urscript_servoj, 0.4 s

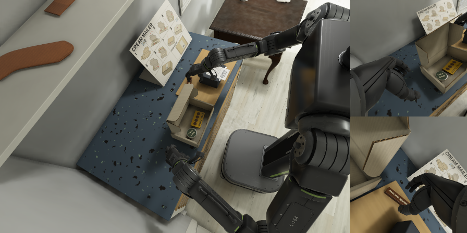R joints 15 32 -33 112 15 -69 31, 503 -159 920, 7 0 -100, 98 17 7, 43, tips 13 11 105, 20 68 105, 5 67 105, -8 34 56, -18 33 50. L joints 0 52 -3 118 68 -65 13, 443 256 1002, -10 -33 -94, -95 30 0, 56, tips 12 -6 105, 18 -74 105, 3 -74 105, -10 -74 102, -24 -76 91. Torso joints 833. Base. Camera 312 391 1759, 25 -34 -91, -94 -31 -14
servoj([0.2628, 0.5579, -0.5711, 1.9514, 0.2531, -1.2062, 0.5458]) # right
rq_move(118) # right
set_thumb([0.013, 0.011, 0.105]) # right
set_index([0.020, 0.068, 0.105]) # right
set_middle([0.005, 0.067, 0.105]) # right
set_ring([-0.008, 0.034, 0.056]) # right
set_little([-0.018, 0.033, 0.050]) # right
servoj([0.0086, 0.9157, -0.0535, 2.0672, 1.1797, -1.1404, 0.2296]) # left
rq_move(79) # left
set_thumb([0.012, -0.006, 0.105]) # left
set_index([0.018, -0.074, 0.105]) # left
set_middle([0.003, -0.074, 0.105]) # left
set_ring([-0.010, -0.074, 0.102]) # left
set_little([-0.024, -0.076, 0.091]) # left
set_torso([0.833])
set_base([0.000, 0.000, 0.0000])

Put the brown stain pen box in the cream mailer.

servoj([0.3727, 0.4985, -0.5928, 1.6392, 0.3602, -1.0752, 0.4229]) # right
rq_move(117) # right
set_thumb([0.012, 0.011, 0.105]) # right
set_index([0.020, 0.067, 0.105]) # right
servoj([0.0053, 0.9168, -0.0509, 2.0694, 1.1810, -1.1397, 0.2297]) # left
rq_move(78) # left
set_thumb([0.012, -0.005, 0.105]) # left
set_little([-0.024, -0.076, 0.092]) # left
set_base([0.000, 0.000, 0.0005])
